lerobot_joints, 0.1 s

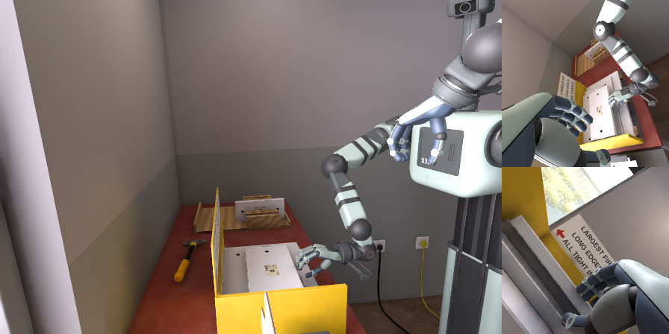R joints 73 1 46 86 43 103 -5, 530 -38 76, 78 -9 -62, 63 1 78, 28, tips 13 19 104, 18 59 105, 4 59 105, -11 59 102. L joints 160 55 48 105 56 -51 -93, 419 228 457, 0 1 -100, -35 94 1, 36, tips 12 -15 104, 18 -64 105, 3 -64 105, -10 -64 102. Torso joints 826. Base. Camera 855 674 576, -23 -95 -22, -97 25 -4
{"right_j1.pos": 73.3, "right_j2.pos": 0.8, "right_j3.pos": 45.7, "right_j4.pos": 86.2, "right_j5.pos": 42.8, "right_j6.pos": 102.6, "right_j7.pos": -5.4, "right_grip.pos": 34, "right_thumb_x.pos": 12.7, "right_thumb_y.pos": 19.0, "right_thumb_z.pos": 104.2, "right_index_x.pos": 17.7, "right_index_y.pos": 59.1, "right_index_z.pos": 105.2, "right_middle_x.pos": 3.7, "right_middle_y.pos": 59.3, "right_middle_z.pos": 105.4, "right_ring_x.pos": -10.6, "right_ring_y.pos": 59.0, "right_ring_z.pos": 102.2, "left_j1.pos": 159.8, "left_j2.pos": 55.1, "left_j3.pos": 48.4, "left_j4.pos": 105.5, "left_j5.pos": 55.6, "left_j6.pos": -50.9, "left_j7.pos": -93.3, "left_grip.pos": 45, "left_thumb_x.pos": 12.5, "left_thumb_y.pos": -15.3, "left_thumb_z.pos": 104.2, "left_index_x.pos": 17.9, "left_index_y.pos": -64.0, "left_index_z.pos": 105.0, "left_middle_x.pos": 3.2, "left_middle_y.pos": -63.6, "left_middle_z.pos": 104.8, "left_ring_x.pos": -10.3, "left_ring_y.pos": -64.2, "left_ring_z.pos": 102.3, "t1.pos": 825.9, "forward.pos": 0.0, "left.pos": 0.0, "turn_left.pos": 0.0}

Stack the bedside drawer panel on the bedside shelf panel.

{"right_j1.pos": 74.7, "right_j2.pos": 5.0, "right_j3.pos": 52.9, "right_j4.pos": 90.7, "right_j5.pos": 44.5, "right_j6.pos": 96.1, "right_j7.pos": -9.2, "right_grip.pos": 25, "right_thumb_x.pos": 12.7, "right_thumb_y.pos": 22.8, "right_thumb_z.pos": 104.2, "right_index_x.pos": 17.7, "right_index_y.pos": 54.3, "right_index_z.pos": 105.2, "right_middle_x.pos": 3.7, "right_middle_y.pos": 54.3, "right_middle_z.pos": 105.4, "right_ring_x.pos": -10.6, "right_ring_y.pos": 54.0, "right_ring_z.pos": 102.2, "left_j1.pos": 159.8, "left_j2.pos": 55.1, "left_j3.pos": 48.4, "left_j4.pos": 105.5, "left_j5.pos": 55.6, "left_j6.pos": -50.9, "left_j7.pos": -93.3, "left_grip.pos": 44, "left_thumb_x.pos": 12.3, "left_thumb_y.pos": -15.4, "left_thumb_z.pos": 104.2, "left_index_x.pos": 17.9, "left_index_y.pos": -63.9, "left_index_z.pos": 105.0, "left_middle_x.pos": 3.8, "left_middle_y.pos": -63.9, "left_middle_z.pos": 104.6, "left_ring_x.pos": -10.3, "left_ring_y.pos": -64.3, "left_ring_z.pos": 102.2, "t1.pos": 825.9, "forward.pos": 0.0, "left.pos": 0.0, "turn_left.pos": 0.0}
